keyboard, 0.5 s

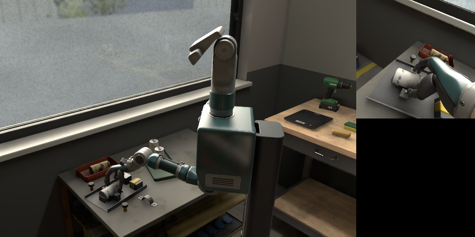R -291 928 1356, -30 93 -22, -77 -10 63, 54, tips 15 12 124, 23 80 126, 6 81 125, -10 39 65, -21 38 58. Base. Camera 1800, 0 39 92, 100 -1 0

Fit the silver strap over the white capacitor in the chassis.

> d2 r24 s1 q1 x1 thumb 2 1 1 index 1 0 -1 ring 0 1 0 little 0 1 2
